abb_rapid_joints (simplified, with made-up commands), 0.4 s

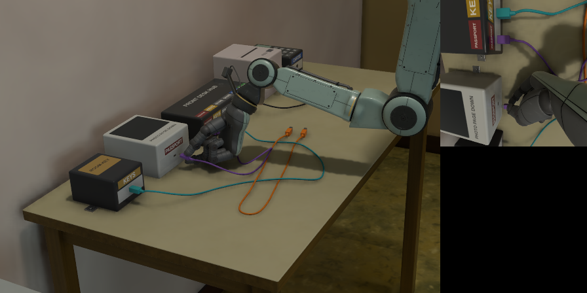R joints 26 0 105 23 -76 131, 606 -137 48, 91 32 -28, -23 -20 -95, 0, tips 27 59 143, 27 79 151, 7 49 78, -13 45 71. Torso joints 665. Base. Camera 590 1473 805, -3 -91 -42, -100 6 -5
MoveAbsJ [26.3,0.3,105.3,23.1,-76.4,130.8], v10, fine, tool0;
g_MoveTo 0.0;
Set_thumb [26.8,59.2,143.5];
Set_index [26.9,79.1,151.0];
Set_middle [7.3,48.5,77.5];
Set_ring [-13.4,45.4,70.9];
Set_torso [664.9];
Set_base [0.0,0.0,0.0];

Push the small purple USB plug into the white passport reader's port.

MoveAbsJ [27.2,6.2,101.6,24.1,-87.4,136.5], v60, fine, tool0;
Set_thumb [26.3,69.7,138.6];
Set_index [26.6,65.6,147.2];
Set_middle [7.3,48.5,77.4];
Set_ring [-13.4,45.4,70.8];
Set_base [-0.2,0.0,0.0];
